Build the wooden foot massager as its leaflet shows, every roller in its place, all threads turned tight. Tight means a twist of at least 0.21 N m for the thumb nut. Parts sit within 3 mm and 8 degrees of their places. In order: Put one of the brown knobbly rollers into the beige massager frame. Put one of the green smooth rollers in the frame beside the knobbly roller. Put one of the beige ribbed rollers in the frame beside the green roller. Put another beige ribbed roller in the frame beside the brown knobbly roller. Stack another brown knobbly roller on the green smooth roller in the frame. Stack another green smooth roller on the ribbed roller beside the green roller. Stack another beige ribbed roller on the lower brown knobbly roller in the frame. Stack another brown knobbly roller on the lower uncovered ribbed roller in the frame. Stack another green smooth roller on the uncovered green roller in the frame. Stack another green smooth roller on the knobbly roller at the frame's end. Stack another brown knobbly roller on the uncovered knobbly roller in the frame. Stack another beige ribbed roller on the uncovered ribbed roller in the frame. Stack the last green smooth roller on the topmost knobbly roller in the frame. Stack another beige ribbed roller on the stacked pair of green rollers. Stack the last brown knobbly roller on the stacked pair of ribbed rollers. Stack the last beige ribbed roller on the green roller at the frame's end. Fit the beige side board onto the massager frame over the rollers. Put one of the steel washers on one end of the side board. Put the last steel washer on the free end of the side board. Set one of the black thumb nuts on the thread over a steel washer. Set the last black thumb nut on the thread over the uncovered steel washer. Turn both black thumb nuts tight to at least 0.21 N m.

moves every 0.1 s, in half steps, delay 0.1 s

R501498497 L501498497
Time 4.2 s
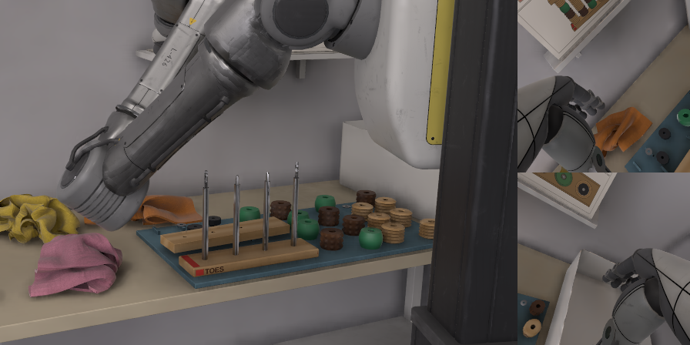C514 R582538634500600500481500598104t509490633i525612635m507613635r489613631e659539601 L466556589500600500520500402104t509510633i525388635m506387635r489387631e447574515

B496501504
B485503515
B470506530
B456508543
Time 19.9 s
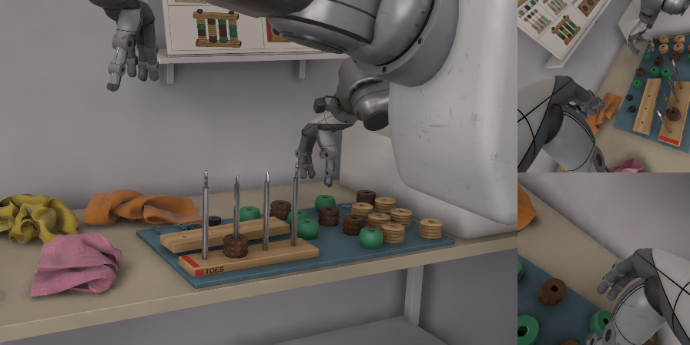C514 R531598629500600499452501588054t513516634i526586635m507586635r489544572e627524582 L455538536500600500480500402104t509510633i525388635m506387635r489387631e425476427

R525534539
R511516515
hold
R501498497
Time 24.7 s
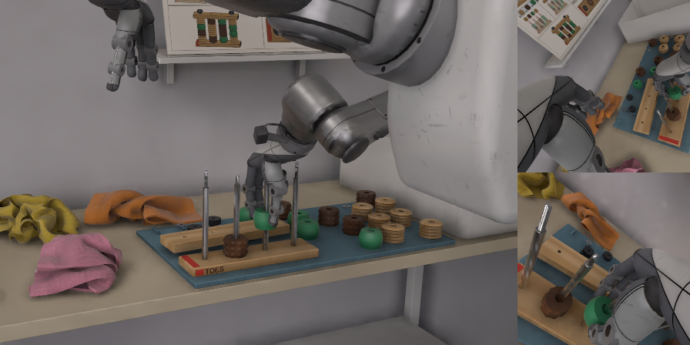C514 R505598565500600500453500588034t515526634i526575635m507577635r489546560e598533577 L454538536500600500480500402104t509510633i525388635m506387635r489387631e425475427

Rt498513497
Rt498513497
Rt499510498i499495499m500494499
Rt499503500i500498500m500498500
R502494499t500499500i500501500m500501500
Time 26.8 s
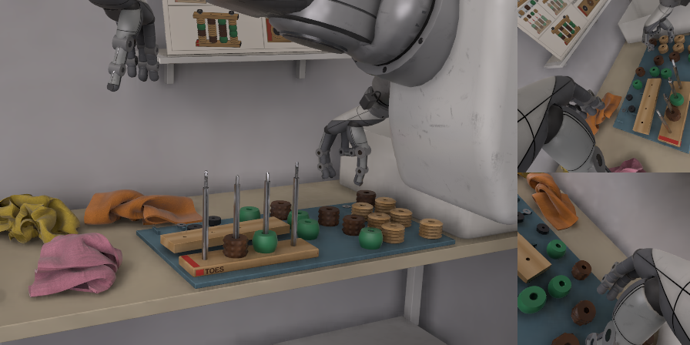C514 R543593612500600500430500571054t513516634i525586635m507586635r489544571e645517581 L455538536500600500480500402104t509510633i525388635m506387635r489387631e425476427

R555554564502490499500
R542548547503494501500
R523530523
R508508508
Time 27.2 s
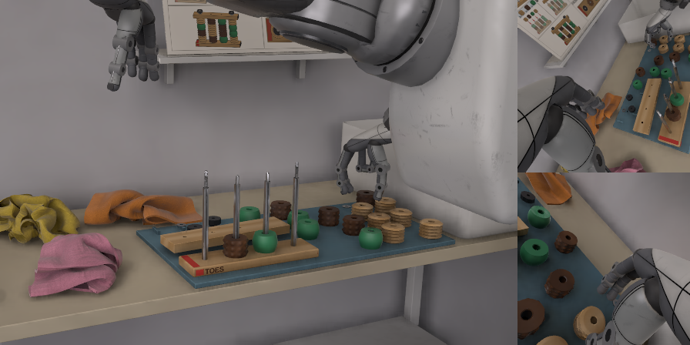C514 R553604625500600500425500567054t513516634i525586635m507586635r489544571e649519579 L455538536500600500480500402104t509510633i525388635m506387635r489387631e425476427

R501498497500500500500
hold
R501498497
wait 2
R499498498
hold
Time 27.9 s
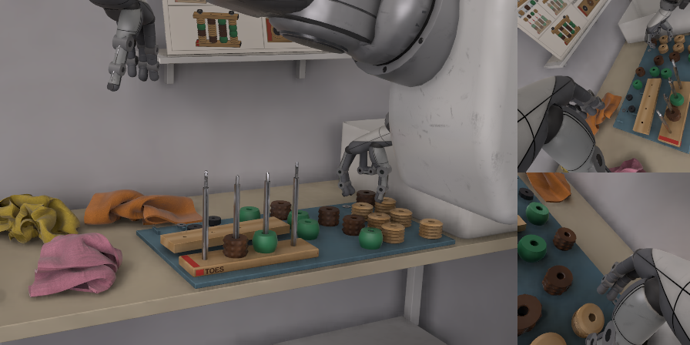C514 R553604625500600500425500567054t513516634i525586635m507586635r489544571e650520579 L455538536500600500480500402104t509510633i525388635m506387635r489387631e425476427

hold
hold
R501518497t501504500i500497500m500497500
R501536497t501507500i500493500m500493500
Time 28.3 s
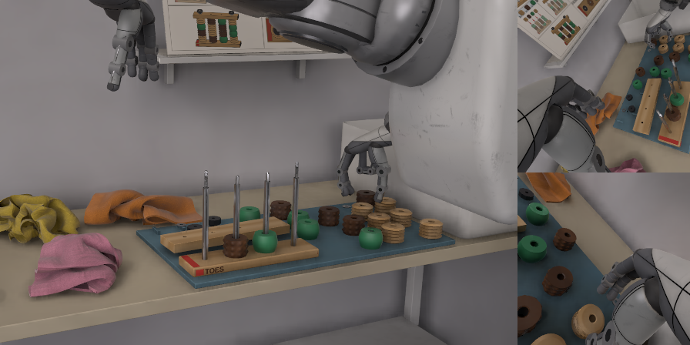C514 R553604625500600500425500567054t513516634i525586635m507586635r489544571e649520579 L455538536500600500480500402104t509510633i525388635m506387635r489387631e425476427

R503540497t502510500i500490500m500490500
R501528497t502510500i500489500m500490500
R502516499t500502500i500499500m500499500
Rt500507499i500499500m500498499r500500498
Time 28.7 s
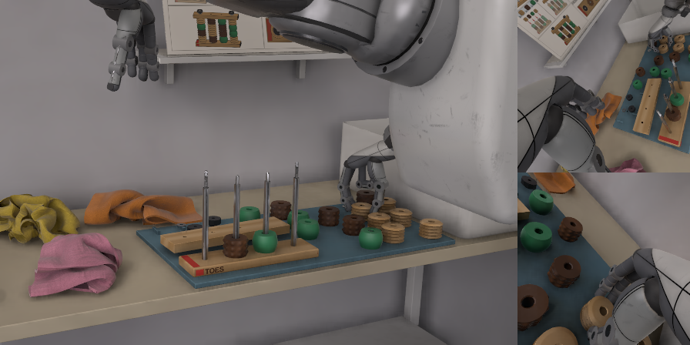C514 R553612625500600500425500567036t514524634i526576636m507576636r489544571e648525578 L455538536500600500480500402104t509510633i525388635m506387635r489387631e425476427

Rt501513497i499496499m500496498r500500497
Rt501514497i499494498m500494498r500500497
Rt501515497i499491498m500491498r500500497
R500492496t501514497r500500497
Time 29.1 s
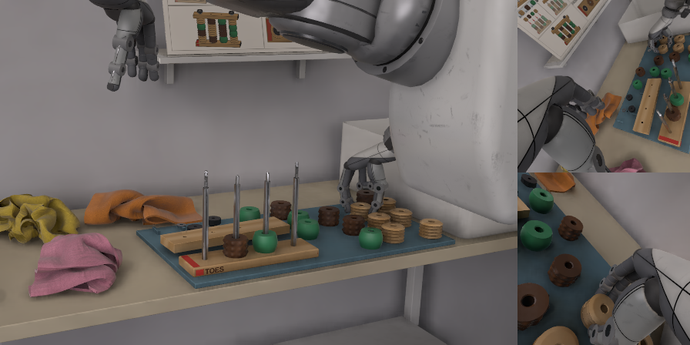C514 R553612625500600500425500567034t515526634i525577635m507577635r489544568e648526578 L455538536500600500480500402104t509510633i525388635m506387635r489387631e425476427

R490468482500502500500t501514497r500500497e496480506
R479444465500506500500t501515497m500493498r500500497e497470508
R465432448500510500500t501515497r500501497
R457436434500512500500t500515497r500501497
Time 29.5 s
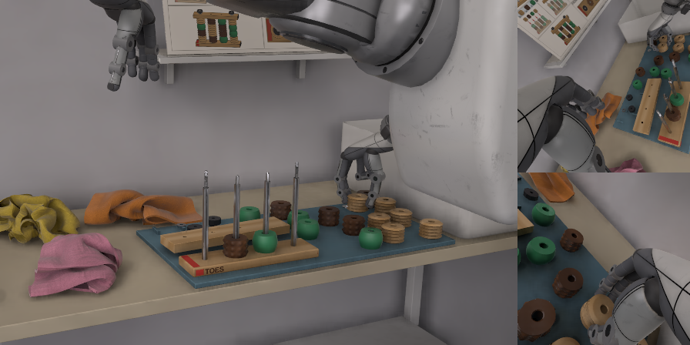C514 R550605620500600500428500569034t515526634i526576635m507576635r489544564e649523579 L455538536500600500480500402104t509510633i525388635m506387635r489387631e425476427

R453436429500514500500t500515497r500501497
R452440427499514498500t500515497r500501498
R452438427499514498500t500515497r500501499
R452438427500514500500t500515497r500502499e452484514
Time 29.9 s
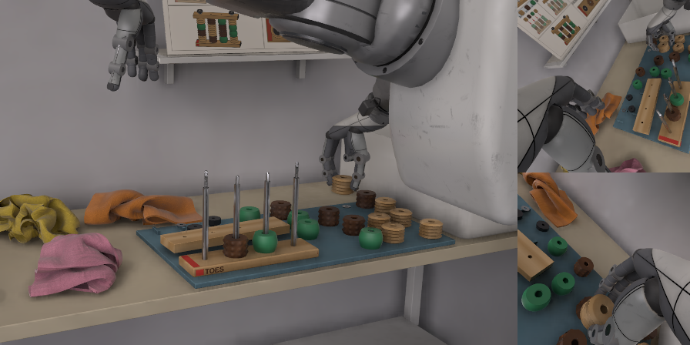C514 R540592606500600500435500576034t514526634i526576635m507576635r489545561e645521580 L455538536500600500480500402104t509510633i525388635m506387635r489387631e425476427

R452440427500512500500t500515497e447482514
R452438427500512500500t500515496e438482513
R453440429499514498500t500515496
R453440429499514498500t500515496
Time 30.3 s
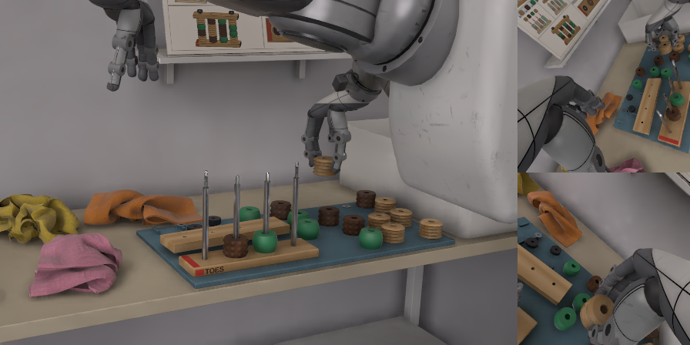C514 R530580591500600501442499582034t514526634i526576635m507576635r489547560e635517583 L455538536500600500480500402104t509510633i525388635m506387635r489387631e425475427

R452442427499514498500t500515497
R454446428500512500500t500515497
R460466437500510500500t500515497e426488501
R471488452t500515497
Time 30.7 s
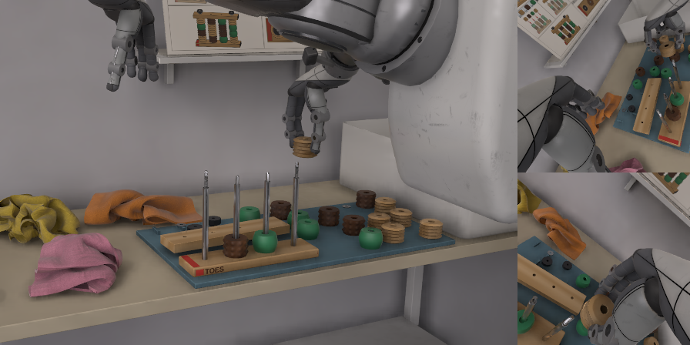C514 R520568577500600501451499587034t514526634i526576635m507576635r489547560e619515584 L454538536500600500480500402104t509510633i525388635m506387635r489387631e425475427

R486498473t500515497
Rt500515497
R502498499498500501500t500515496
Rt500515496
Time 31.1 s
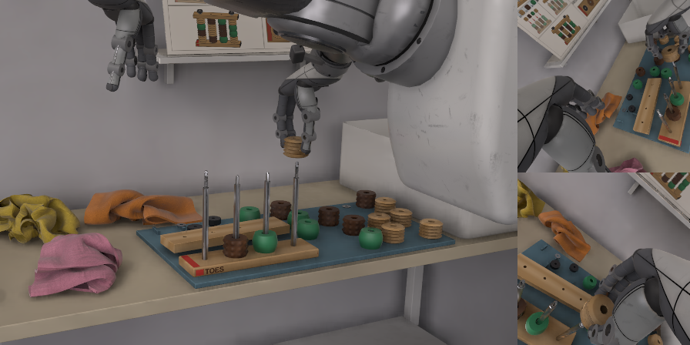C514 R517568572500600501452500588034t514526634i526576635m507576635r489547560e612514584 L454538536500600500480500402104t509510633i525388635m506387635r489387631e425476427

Rt500515496
R504502498t500515497
R506516498t500515497
R506532498t500515497
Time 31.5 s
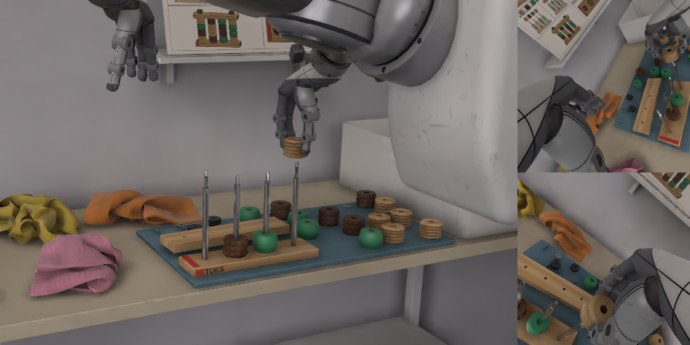C514 R517569572500600500452500588034t514526634i526576635m507576635r489547560e612514584 L454538536500600500480500402104t509510633i525388635m506387635r489387631e425476427

R506538498t500515497
R504536500500502500500t500515497
R504528500t500515497
R504528498t500515496
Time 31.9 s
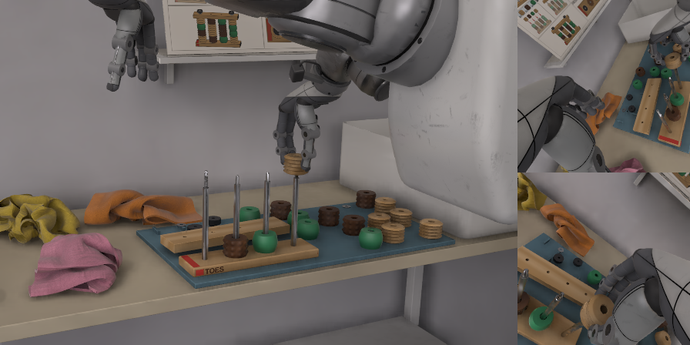C514 R517576572500600500453500588034t514526634i526576635m507576635r489547560e612519583 L454538536500600500480500402104t509510633i525388635m506387635r489387631e425476427

R504544498t500515496e498524494
R502566499t500515496e499536492
R502574499t499515497e500544489
R502566499t499515497e500542489
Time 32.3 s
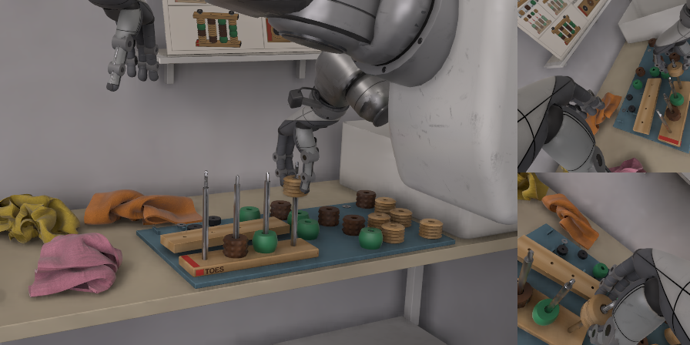C514 R517587572501600500453501588034t515526634i526576635m507576635r489547560e612525582 L454538536500600500480500402104t509510633i525388635m506387635r489387631e425476427

R504540498t499515497
Rt499515497
Rt499515496
Rt499515496
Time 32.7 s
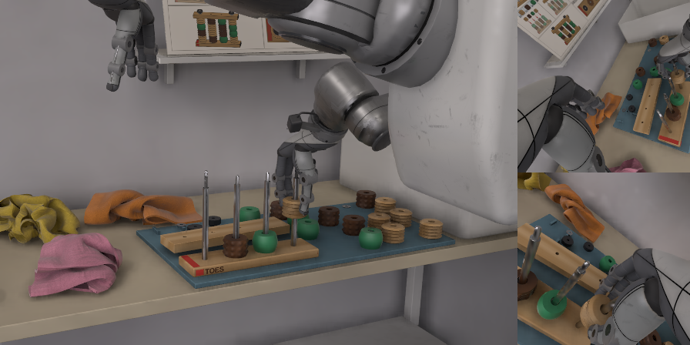C514 R517594572501600500453500588034t514526634i526576635m507576635r489547560e612531581 L454538536500600500480500402104t509510633i525388635m506387635r489387631e425476427

Rt499515496
R502498499t499515497
Rt499508498i500496499m500496499
R502500499t500500501i500500501m500499500
R515496509500496500500t500499500i500501500m500501500
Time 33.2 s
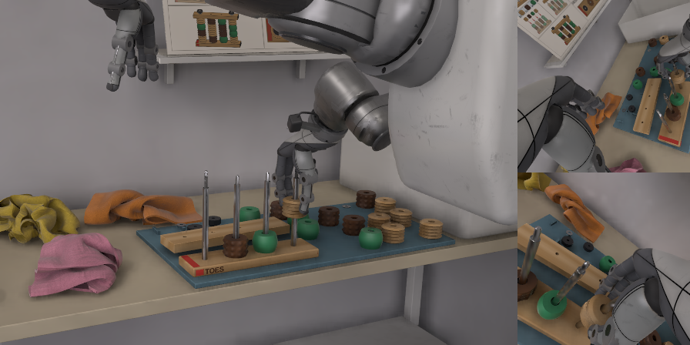C514 R517594572500600500453500588034t514525634i526576635m507576635r489547560e612531581 L454538536500600500480500402104t509510633i525388635m506387635r489387631e425476427

R538486527500492500500
R560488549500488500500t500500499i500501500m500502500
R574502562500486500500t500499500i500501500m500502500e591472505
R578514567500482500500t499495500i500505500m500505500r500498505e593472500
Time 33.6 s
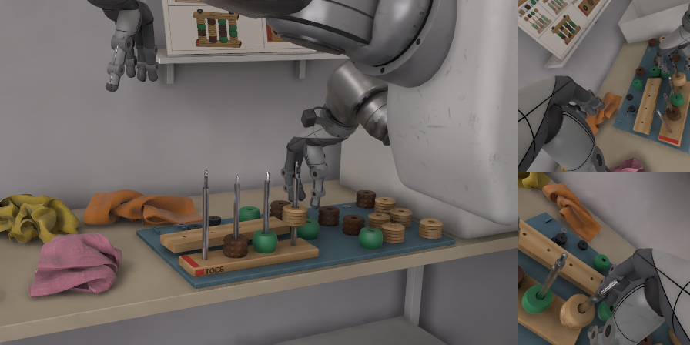C514 R523593577501600500448500586036t514524634i526577635m507577635r489547560e621528582 L454538536500600500480500402104t509510633i525388635m506387635r489387631e425476427

R578518567500482500500t499492500i500508500m500508500r500497507e595474494
R578518567501482502500t499493500m500507500r500497507e591476490
R578516567501482502500i500504500r500499506
R580518566500480500500
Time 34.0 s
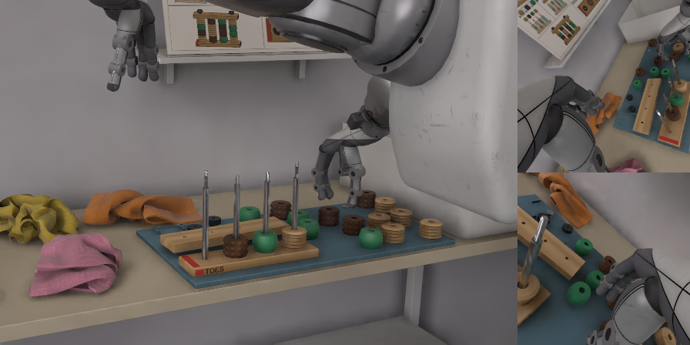C514 R539596591501600500438500578051t513517634i526584636m507585635r489544567e641522581 L455538536500600500480500402104t509510633i525388635m506387635r489387631e425476427

R579520564498480501500
R571522559499484503500r500500501
R556526546501488502500e532490489
R537522530
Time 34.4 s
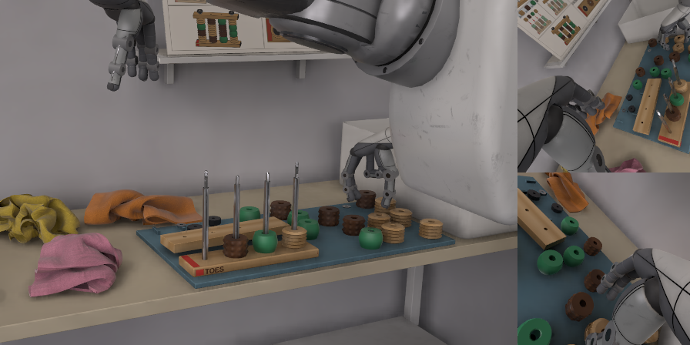C514 R555601605500600500428500569054t513516634i526586636m507586635r489544571e656518577 L455538536500600500480500402104t509510633i525388635m506387635r489387631e425476427

hold
R503502501500500500500
hold
hold
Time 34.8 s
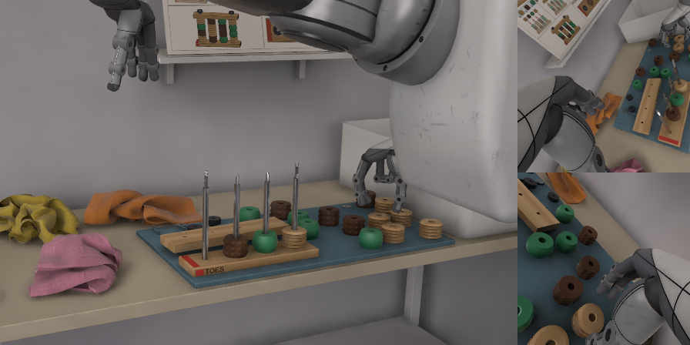C514 R559604609500600500426500567054t513515634i526586636m507586635r489544571e658517576 L455538536500600500480500402104t509510633i525388635m506387635r489387631e425475427

R501518497t501504500i500496500m500496500
R501536497t501507500i500493500m500493500
R501540497t502510500i500490500m500490500
R499528498t502510500i500494500m500490500
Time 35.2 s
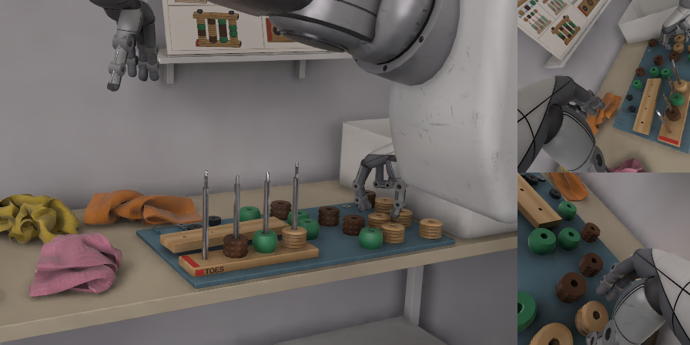C514 R559608609500600500426500567047t513519634i526582636m507582635r489544571e658520576 L455538536500600500480500402104t509510633i525388635m506387635r489387631e425475427

R502516499t501503500i500494500m500495500
Ri499498499m500499499
Rt500508498i499496499m500497498r500500498
Rt501515497i499494499m500494498r500500497
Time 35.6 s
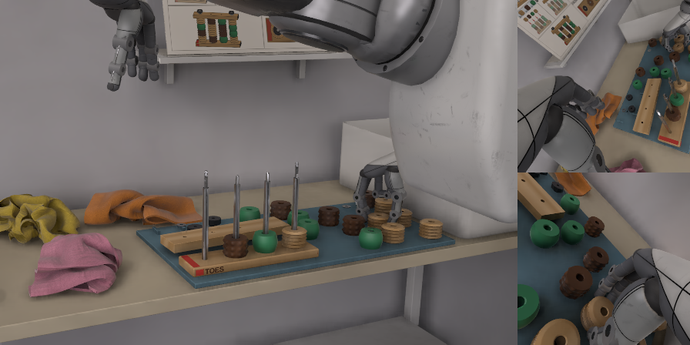C514 R559612609500600500426500567037t514523634i526575636m507576636r489544571e657523575 L455538536500600500480500402104t509510633i525388635m506387635r489387631e425475427

Rt501513497r500500497
R501494497t500509498i499495499m500495499r500500497
R496464495t500509498r500500497
R487430490t500509499r500500497
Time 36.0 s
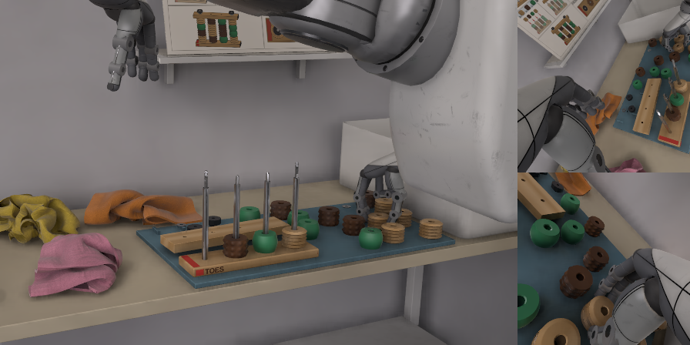C514 R559612609500600500426500567035t514524634i526575636m507576635r489544567e657523575 L455538536500600500480500402104t509510633i525388635m506387635r489387631e425475427

R466416475t500511498r500501497e483448516
R445422458t500510498i500496499m499496499r500501497
R432430448t500512498i500495499m499495499r500501497
R427434446t500513497i499494499m500494498
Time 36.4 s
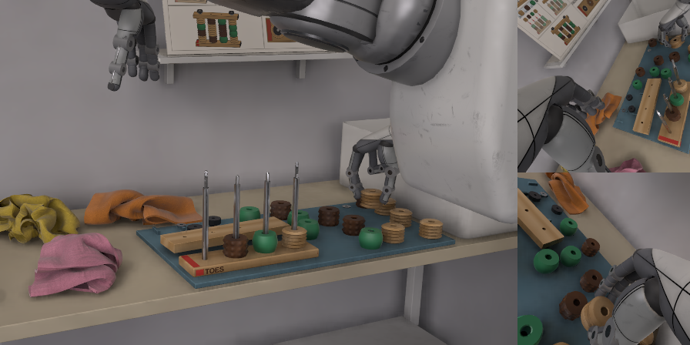C514 R553597604500600500426499567035t514524634i526575635m507576635r489545563e655515578 L455538536500600500480500402104t509510633i525388635m506387635r489387631e425475427

R427436446t500514497m500493498r500501498
R427434446t500514497i499493499e431476521
R429436445t500514497i499493498r500501499e430472519
R429436445t500514497e425470517
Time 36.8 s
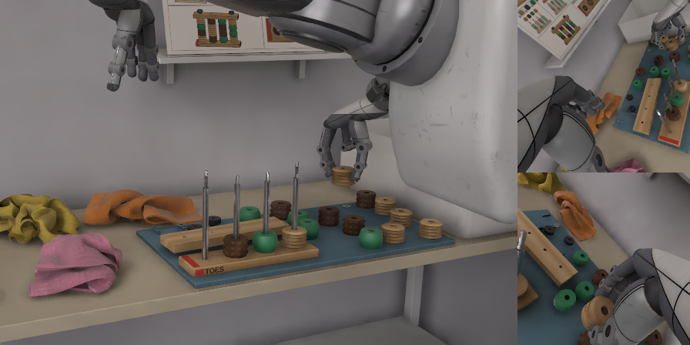C514 R538584593500600500426500567034t514525634i526575636m506576635r489546560e643511582 L455538536500600500480500402104t509510633i525388635m506387635r489387631e425475427

R429436445t500514497
R427438446t500514497
R424448443t500514497
R420462440500498500500t500514497e402484505
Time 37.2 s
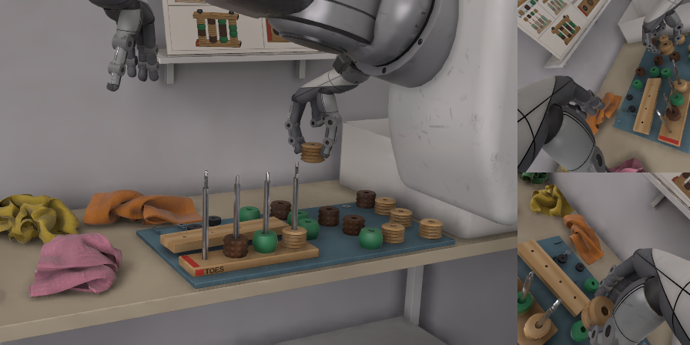C514 R522571582500600500426500567034t514525634i526575635m506576635r489546560e628505585 L454538536500600500480500402104t509510633i525388635m506387635r489387631e425476427

R417478437t499511498i499495499m500494498e397492498
R414488436t499509498i499496499m500495498e392500491
R414494434t499509498
R414494436t499509498
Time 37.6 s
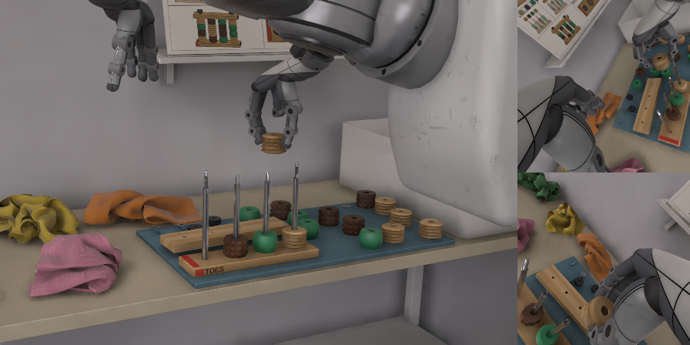C514 R505566570500600500425500566035t514525634i526575635m506576635r489546560e607503584 L454538536500600500480500402104t509510633i525388635m506387635r489387631e425476427

R416496436t499509498m500496499
R420496438t499510498e402506468
R435508449t499510498e422510470
R455516465t499511497m500495498e444512476
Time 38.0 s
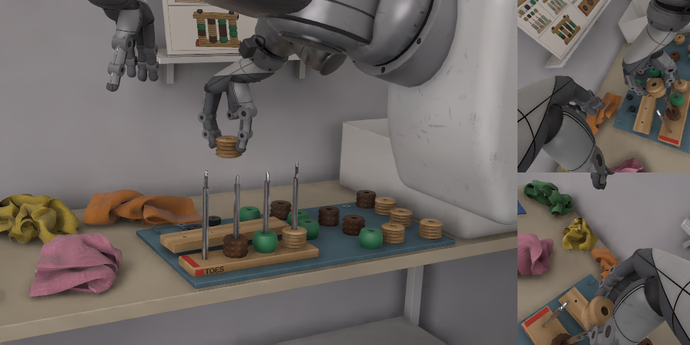C514 R486566557501600500425501566035t514524634i526575635m506576635r489546560e586504579 L454538536500600500480500402104t509510633i525388635m506387635r489387631e425475427

R479514481t499513497i500495499m500494498e468514485
Rt499511498m500495498
Rt498509499i499496500m500495499
Rt498509499
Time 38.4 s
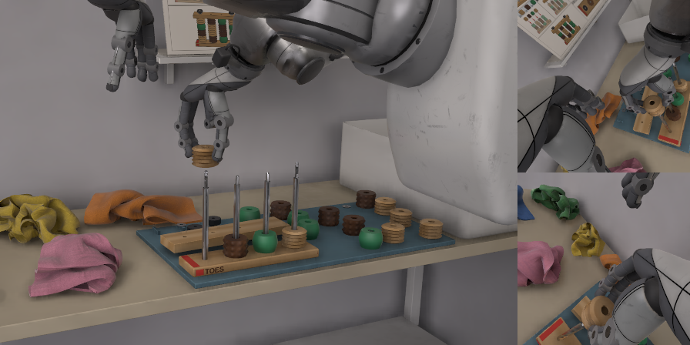C514 R480568552500600500425500566035t514525634i526575635m506576635r489546560e579506575 L454538536500600500480500402104t509510633i525388635m506387635r489387631e425476427

Rt498509498i499496499
Rt498509498
Rt498509498
R504498500t498509498
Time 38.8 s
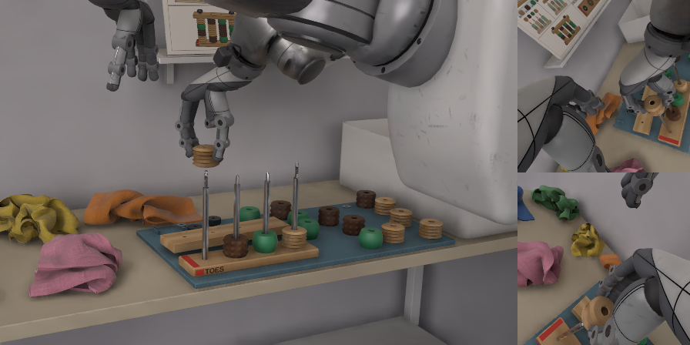C514 R480568552500600500425500566035t514524634i526575635m506576635r489546560e579506576 L454538536500600500480500402104t509510633i525388635m506387635r489387631e425476427

Rt498509498
Rt498509498
Rt498509498
Rt498509498
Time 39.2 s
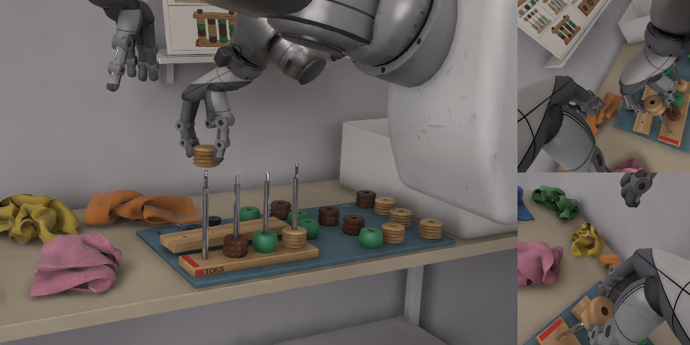C514 R480568552500600500425500566035t514524634i526575635m506576635r489546560e579506576 L454538536500600500480500402104t509510633i525388635m506387635r489387631e425476427

R504506498t498509498
R503522497t498509498
R501534497t498509498
R502536499t498509498
R504534500t498509498
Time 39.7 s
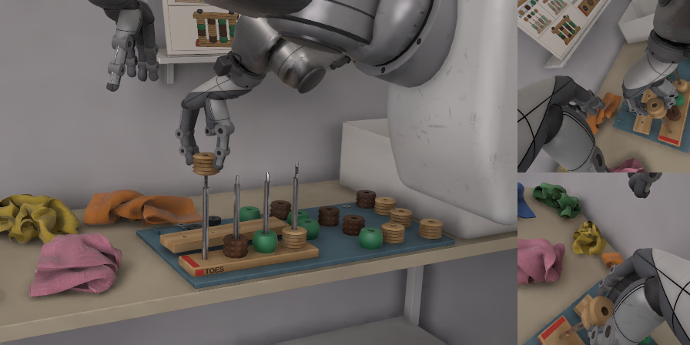C514 R480572552500600500425500566035t514524634i526575635m506576635r489546560e579509575 L454538536500600500480500402104t509510633i525388635m506387635r489387631e425476427

R504526500t497509498
R504534498t497509498
R502556499t497509498e494534492
R502572499t497509498
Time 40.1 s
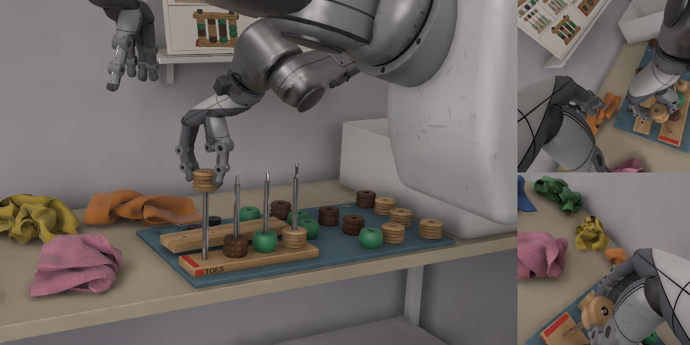C514 R480579552500600500425500566035t514524634i526575635m506576635r489546560e579514575 L454538536500600500480500402104t509510633i525388635m506387635r489387631e425476427

R502572499t497510498
R504554498t497509498
R504524498t497509498
R504504498t497509498
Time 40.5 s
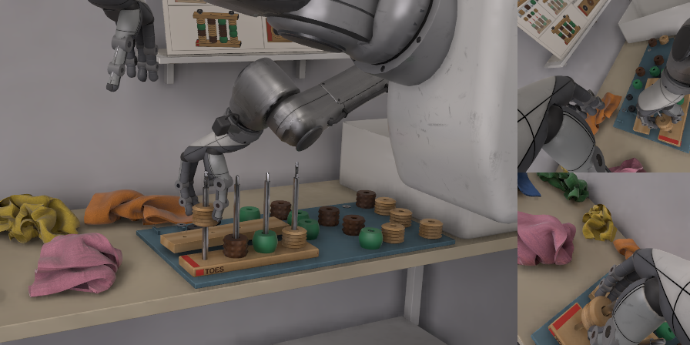C514 R480594552500600500425500566035t514524634i526575635m506576635r489546560e578523573 L454538536500600500480500402104t509510633i525388635m506387635r489387631e425475427

Rt497509498
Rt497509498
Rt498505499i500498500m500498499
R502500499t500500501i500499500m500499500
R502480499t500499500i500501500m500501500
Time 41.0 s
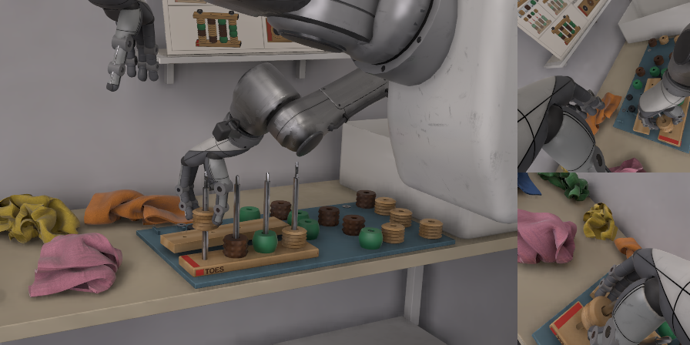C514 R480594552500600500425500566035t514524634i526575635m506576635r489546560e579524573 L454538536500600500480500402104t509510633i525388635m506387635r489387631e425475427

R504444498e497462508
R506410504t500500499i500502500m500501500e502438514
R509398511500496500500t500499500m500501500e510426518
R518410533t499495500i500506500m500506500r500499502
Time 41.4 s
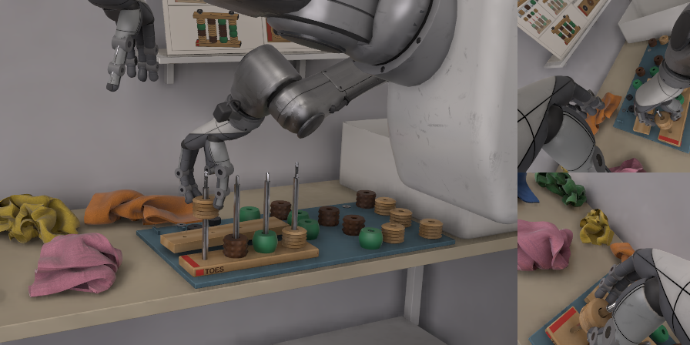C514 R480585552500600500425500566038t514523634i526576635m506577635r489546560e579517574 L454538536500600500480500402104t509510633i525388635m506387635r489387631e425475427

R531436563500494500500t499493500i500509500m500509500r500498505
R542474584499494498500m500507500r500499506
R546504593500494500500r500499506
R545528592500494500500r500499506
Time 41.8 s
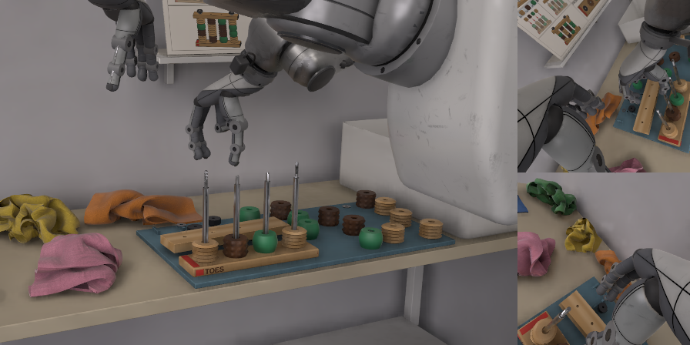C514 R485572563500600500422500563052t513517634i526585635m507585635r489545565e588507579 L454538536500600500480500402104t509510633i525388635m506387635r489387631e425476427

R544540590500494500500e556518513
R543546586500496500500e548514510
R543548586500496500500r500500501
R544548588500494500500
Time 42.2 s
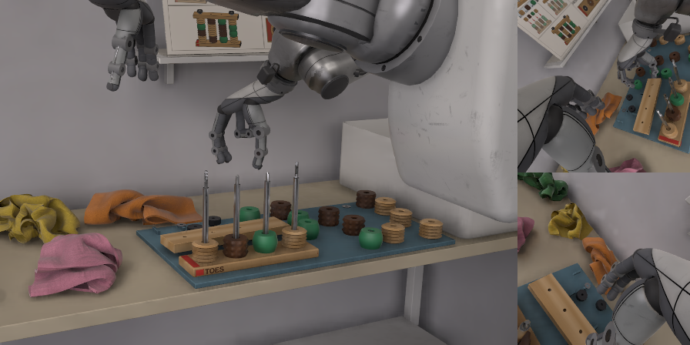C514 R494579582500600500420500560054t513516634i526586635m507586635r489544571e601510583 L454538536500600500480500402104t509510633i525388635m506387635r489387631e425475427

R544544588501494502500
R544546588501494502500
R544546588
R542544584501496502500e515510500
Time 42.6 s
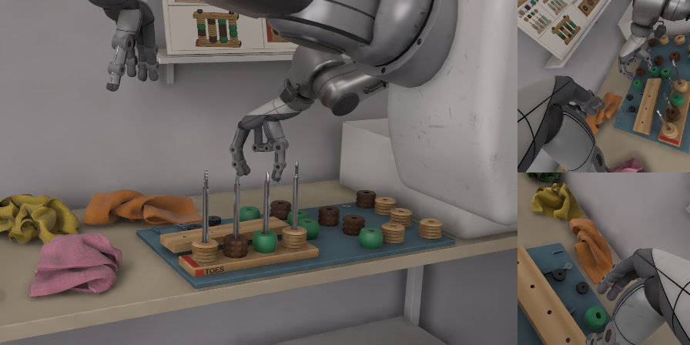C514 R502589601500600500417500556054t513515634i526586635m507586635r489544571e610514584 L454538536500600500480500402104t509510633i525388635m506387635r489387631e425476427

R543546586501494502500
R537544578
R529546559502496499500
R519534535502498499500
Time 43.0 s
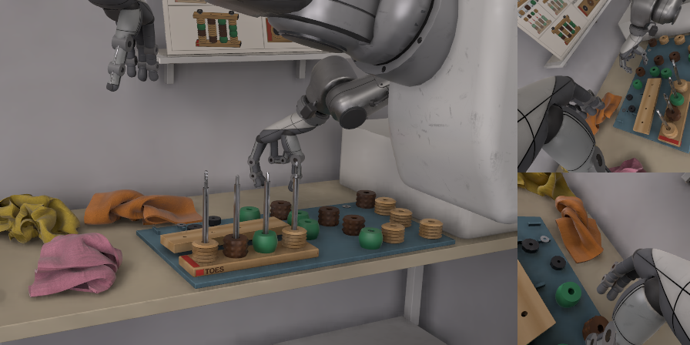C514 R510599619500600499415500553054t513515634i526586635m507586635r489544571e612516584 L454538536500600500480500402104t509510633i525388635m506387635r489387631e425475427

R511514515
hold
hold
hold
